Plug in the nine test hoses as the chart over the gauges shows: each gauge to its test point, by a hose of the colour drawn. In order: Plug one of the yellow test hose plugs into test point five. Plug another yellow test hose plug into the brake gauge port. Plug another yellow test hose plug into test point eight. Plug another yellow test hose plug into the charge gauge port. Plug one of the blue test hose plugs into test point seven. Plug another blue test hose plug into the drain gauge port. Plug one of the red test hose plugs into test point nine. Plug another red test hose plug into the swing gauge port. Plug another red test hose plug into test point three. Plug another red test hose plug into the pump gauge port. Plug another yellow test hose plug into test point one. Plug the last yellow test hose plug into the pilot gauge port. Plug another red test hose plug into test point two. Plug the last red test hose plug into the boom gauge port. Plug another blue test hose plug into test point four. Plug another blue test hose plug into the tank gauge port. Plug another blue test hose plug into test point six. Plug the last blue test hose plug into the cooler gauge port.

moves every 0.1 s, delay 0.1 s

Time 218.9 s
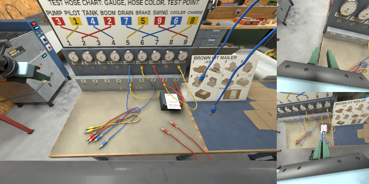C547 R556495307494592540599500515004e616492263 L388569343500582557600500499026e353535244 E500547

hold
hold
hold
hold
hold
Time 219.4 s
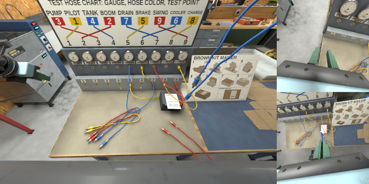C547 R556495307494592540599500515004e616492263 L388569343500582557600500499026e353535244 E500547

hold
hold
hold
hold
hold
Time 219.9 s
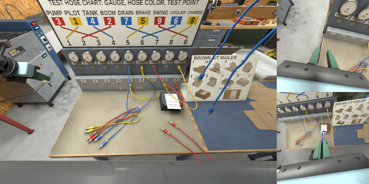C547 R556495307494592540599500515004e616492263 L388569343500582557600500499026e353535244 E500547

hold
hold
hold
R509503501500503500500
R518506502500507500500
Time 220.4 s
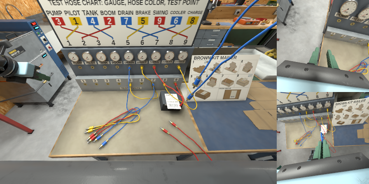C547 R556495307494592540599500515004e616492263 L388569343500582557600500499026e353535244 E500547

R527508503500510500500
R533509503500512500500
R540512504500515500500e518514486
R544513505500517499500e518514484
R547513505500518499500e517514483
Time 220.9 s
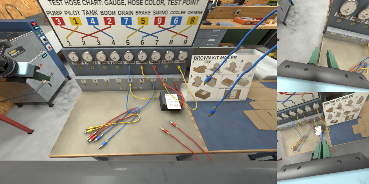C547 R571500308501592540600501495004e623498258 L388569343501582557600500499026e353535244 E500547

R547513505500518499500e516513482
R548514504500519500500e515512480
R547514504501519500500e513510480
R547514505501518499500e511511484
R548513505500518499500e509509485
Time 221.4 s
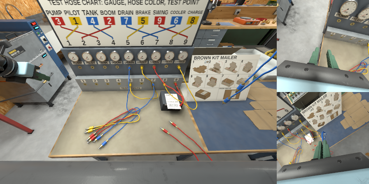C547 R597508311515592537592501461004e632505248 L388569343501582557600500499026e353535244 E500547

R548514505500519500500e508510487
R547514505500519499500e507510490
R547515505500518499500e506511493
R545516504500518499500e506512495
R541521504500520500500e505513498
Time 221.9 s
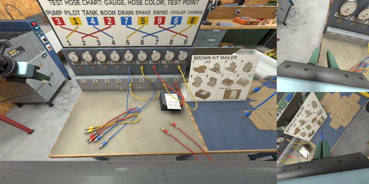C547 R623515313527592530573500432004e636511241 L388569343501582557600500499026e353535244 E500547

R535525503500521500500e505514499
R527530502500520500500e505517501
R520530501500519500500e504515502
R515533501499519501500e503514503
R511533500500519501500
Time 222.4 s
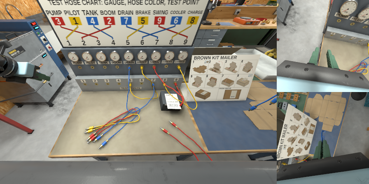C547 R641530314536592517543500410004e639519241 L388569343500582557600500499026e353535244 E500547

R506536500500518501500
R499537499500516502500
R490538499499513503500
R481538499499510504500
R476538500500509504500
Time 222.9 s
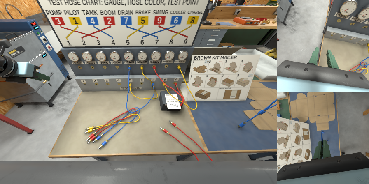C547 R642550314536593504512500401004e640525242 L388568343500582557600500499026e353535244 E500547

R475538499500508504500
R474537499500507504500
R474536499500507504500
R472535499500505504500e500501505
R470535499500504503500e498499507
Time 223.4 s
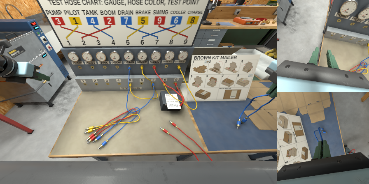C547 R629570314530595499497500400004e640529244 L388568343500582557600500499026e353535244 E500547

R469533499501502503500
R468533499500501503500
R468532499
R467531499500500502500
R467531499
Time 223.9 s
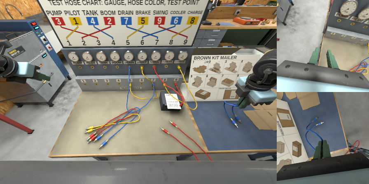C547 R612589314526597498493499400004e638529250 L388569343500582557600500499026e353535244 E500547

R467531499501500502500e490499522
R467530499501500503500
R468530499
R470529499500500502500
R472528499
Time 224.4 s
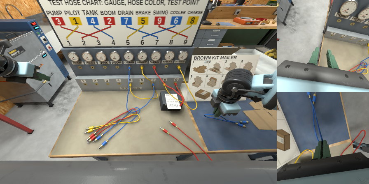C547 R594606314522597498493500400004e633530262 L388569343500582557600500499026e353535244 E500547

R476525499500500501500
R479523498
R482521499
R483520499e488505516
R484519500e489505515
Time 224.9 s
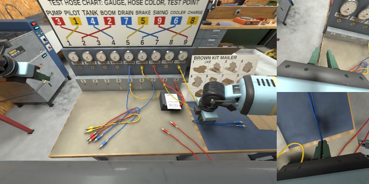C547 R581620313521598498493500400004e626534274 L388569343500582557600500499026e353535244 E500547

R486517500e490506513
R488516499
R490512500
R495507499500500501500
hold
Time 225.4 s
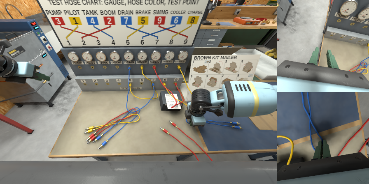C547 R573628313521598498493500400004e620538281 L388568343500582557600500499026e353535244 E500547

R500499500
hold
hold
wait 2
R500500500500500500523
hold
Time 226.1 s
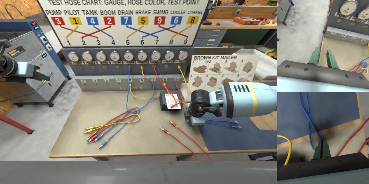C547 R573629313520598498493500400004e620538281 L388569343500582557600500499026e353535244 E500547

hold
hold
hold
hold
R500498499500500499500
R500492497500500498500
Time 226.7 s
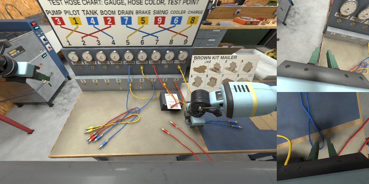C547 R573629313520598498493500400027e620538281 L388569343501582557600500499026e353535244 E500547

R501483493500500497500
R501473488500500495500
R501467485499500494500
R500465485499500494500e500480497
R500468486499500494500
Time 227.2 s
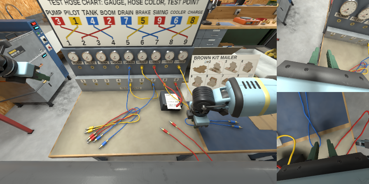C547 R573618308527596498493500400027e621533279 L388568343501582557600500499026e353535244 E500547

R501476489499500495500
R501485492499500497500
hold
R500498499
hold
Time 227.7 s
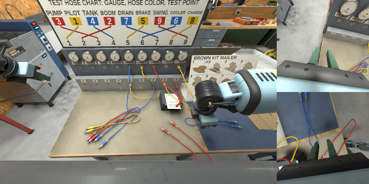C547 R573607303534594498493500400027e621527278 L388569343501582557600500499026e353535244 E500547

hold
R503496505500496499500
R508492509500490498500
R513486515501482497500
R517482520501475496500
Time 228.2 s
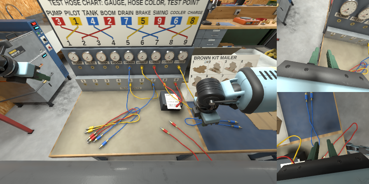C547 R576604306536593501504500400027e622526278 L388569343501582557600500499026e353535244 E500547

R521477524501470495500e512489482
R524473527502466495500e516490475
R526471530503465495500e519494470
R526472530503465495500e521502467
R526471530504465495500e522511464
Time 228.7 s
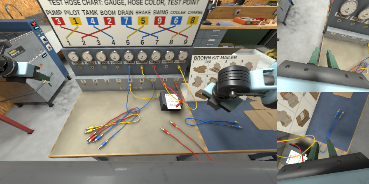C547 R588590320535590526559500420027e630521266 L388569343501582557600500499026e353534244 E500547

R527470530505465496500e521514462
R526472530505465497500e518515463
R525473529506465497500e514514468
R522475525505468497500
R518480521504473498500
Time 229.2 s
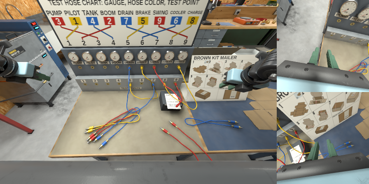C547 R602575336514585551596500473027e639528247 L388569343501582557600500499026e353534244 E500547

R513485516504480499500
R509490510503487500500
R504495505
hold
R500500500
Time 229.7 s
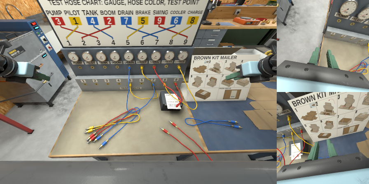C547 R607569342500582557600500499027e641531241 L388569343500582557600500499026e353535244 E500547

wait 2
B499498500
B499493500
B498487500
B497481500
B496476500
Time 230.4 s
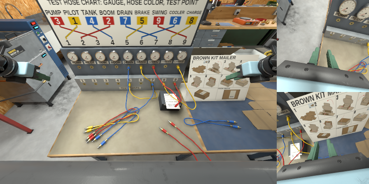C547 R608569341501582557600500498027e642531241 L388569343501582557600500499026e354535244 E500547

B496473500
B495470500
B495467500
B495465500
B494464500
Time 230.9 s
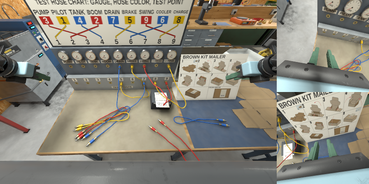C547 R608569342501582557600500499027e641531241 L388569343501582557600500499026e353535244 E500547

B494464500
B495465500
B495466500
B495469500
B496473500
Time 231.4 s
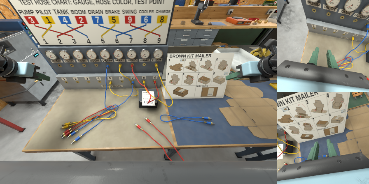C547 R608569342501582557600500499027e641531241 L388569343500582557600500499026e353535244 E500547

B496477500
B497481500
B498486500
B499492500
hold
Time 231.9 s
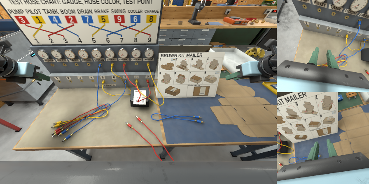C547 R607569342501582557600500499027e641531241 L388568343500582557600500499026e352535244 E500547

hold
hold
hold
hold
L510503497500498500500
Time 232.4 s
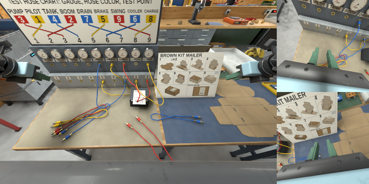C547 R608569342501582557600500499027e641531241 L388569343501582557600500499026e353535244 E500547

L520508494500495500500
L532514490500491500500
L543518487500488500500
L551521485500486500500
L554522484500485500500e517491543
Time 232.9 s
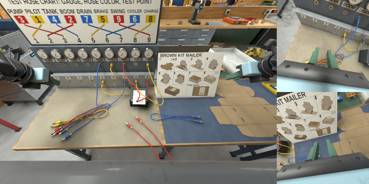C547 R608569342501582557600500499027e641531241 L401574339493582557599500512026e355534250 E500547

L554523483500486500500
L555522483501486500500
L555524483500486499500
L555523484500486499500
L554524484500486500500e557507556
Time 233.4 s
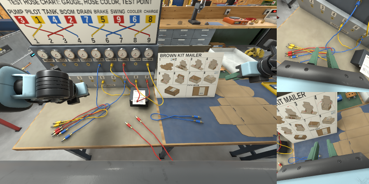C547 R608569342501582557600500499027e641531242 L431587330478582553593500538026e370532278 E500547

L555525483500486500500e564511551
L555526483500486499500e569507543
L554526483500486499500e576494535
L552528484500486500500e579490527
L551530484500486500500e577496518
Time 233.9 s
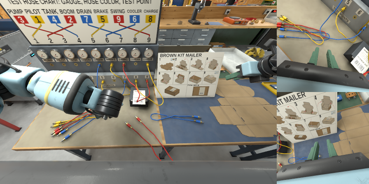C547 R608569342501582557600500499027e641531241 L461601320465582545579500561026e407534303 E500547

L546532486500487499500e566511509
L538532488500489499500
L524529492500493499500
L511523496
L503513499
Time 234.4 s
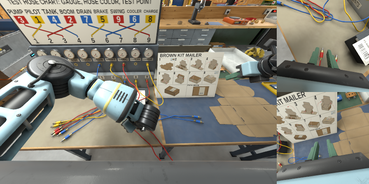C547 R608569342501582557600500499027e641531241 L482618313456582537564500577026e438541308 E500547

L501504500
hold
hold
L500506500
L500512500
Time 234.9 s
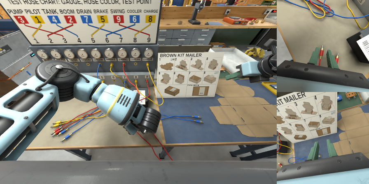C547 R608569342501582557600500499027e641531241 L484621313456582537564500577026e440543308 E500547

L500515500
L499515500
L499514500
L500512500
L501507500
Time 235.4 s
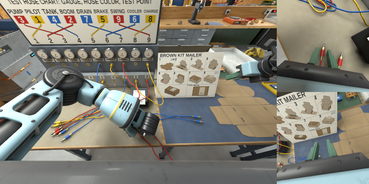C547 R608569342501582557600500499027e641531241 L483629313456582537564500577026e441548307 E500547

hold
hold
L500501500499500499473
hold
L500501500500500500500
hold
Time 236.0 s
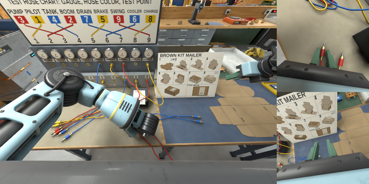C547 R608569342501582557600500499027e641531241 L483630313457583536564500577014e441549307 E500547

hold
hold
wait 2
L499490501500502500500
L498478502499503499500
L495462504499505499500
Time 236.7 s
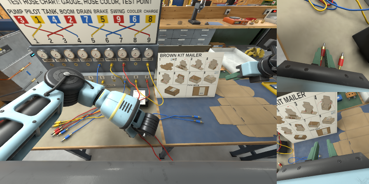C547 R608569342501582557600500499027e641531241 L483629313457582537565500576013e440548307 E500547

L493450505499508499500
L490443508498510499500
L487442510497511499500
L484442513497512498500
L482443515497513498500
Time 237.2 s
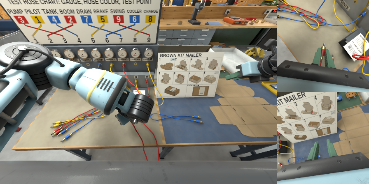C547 R608569342501582557600500499027e641531241 L479602317466585541576500565013e427529307 E500547

L480443517496514498500
L479444517496515498500
L478445518496515498500
L478446518496515499500
L480445517496514499500e470482477
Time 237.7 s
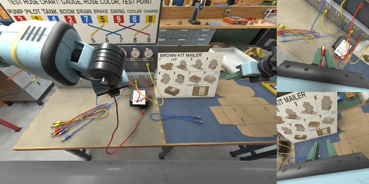C547 R608569342501582557600500499027e641531241 L468570326481589542591500541013e402512297 E500547

L483444515496513499500e479483480
L486444512496512500500e486484484
L487444510497510500500e493484486
L490445509498509500500
L493446507498508500500
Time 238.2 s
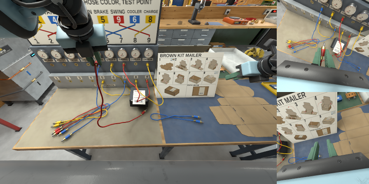C547 R608569342501582558600500499027e641531242 L459540333493592539598500518013e392504287 E500547

L495445505498507500500
L497447504498506500500
L500448508500505500500
L505453514503505501500e522479497
L513468524507503501500
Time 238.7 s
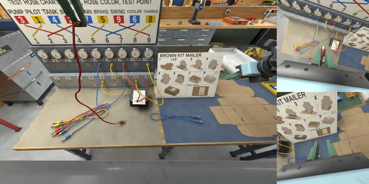C547 R608569342501582557600500499027e641531242 L457510336499593537600499505013e397494284 E500547

L517485531511501501500
L504507525511501500500
L486525514508501500500
L471534502
L467536493
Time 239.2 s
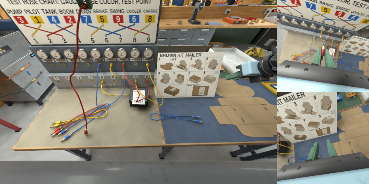C547 R607569342501582557600500499027e641531241 L459506348499586551600500501013e399493285 E500547

L467536490500500500500
L467537489
L468540485e463523480
L470543480
L471546475500500499500
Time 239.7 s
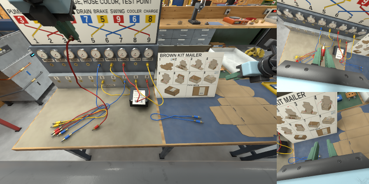C547 R608569342501582557600500499027e641531241 L441527343499586552600500502013e379506278 E500547

L470549474
L469551478501500500500
L469552484
L469553493501500500500
L468554501e482527470
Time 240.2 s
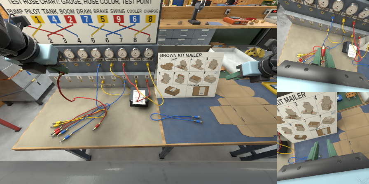C547 R608569342501582557600500499027e641531241 L424554331499585553600500502013e361524262 E500547

L468553509501501500500e488520475
L470551516
L471549525501500500500
L473547532
L476544539501500500500
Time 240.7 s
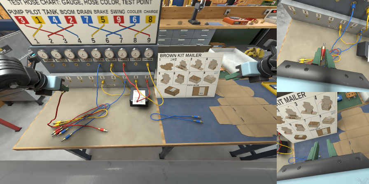C547 R608569342501582557600500499027e641531242 L407583339500584555600500501013e355536252 E500547

L479541544502500501500
L482537548
L486533551e518506537
L490528551e522506539
L493523548501500500500e524508537
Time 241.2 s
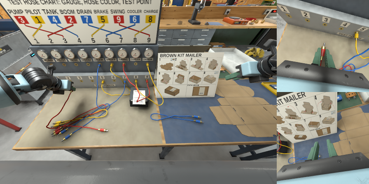C547 R608569342501582557600500499027e641531241 L396605362499583556600500501013e361541266 E500547

L497516537
L499511525
L501503514
hold
hold
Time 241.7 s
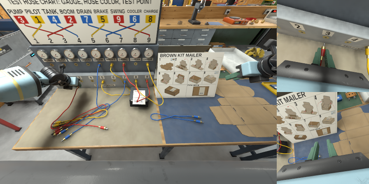C547 R608569342501582557600500499027e641531241 L394613379499583556600500501013e371544279 E500547

hold
hold
L500500500
hold
hold
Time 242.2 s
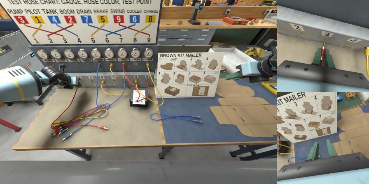C547 R608569342501582557600500499027e641531241 L394613379499582557600500501013e371544279 E500547

hold
hold
hold
hold
L500499506
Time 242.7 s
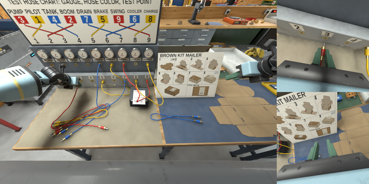C547 R608569342501582557600500499027e641531241 L394613379499582557600500501013e371544279 E500547

L500499512
L500500514
L500500512
L500499512
L500499513
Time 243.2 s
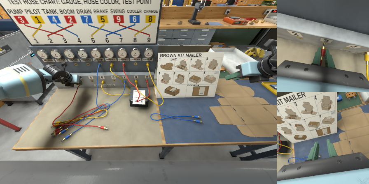C547 R608569342501582557600500499027e641531241 L394613384499583556600500501013e374545283 E500547

L500499515
L500499516
L500499515
hold
L500499507
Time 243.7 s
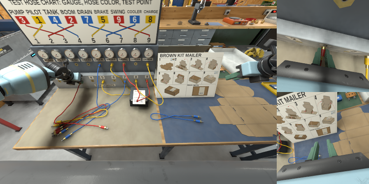C547 R608569342501582558600500499027e641531242 L394613388499584554600500501013e378546287 E500547

L500499504
L500500502
L500500501
hold
hold
